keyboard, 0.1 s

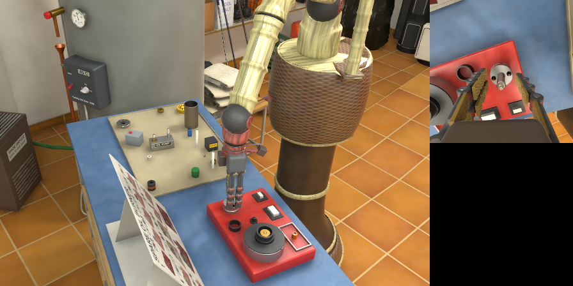R 71 896 1009, -1 100 0, -17 0 99, 55. Base. Camera 997, 1 57 82, 100 -2 0

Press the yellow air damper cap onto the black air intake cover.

> r12
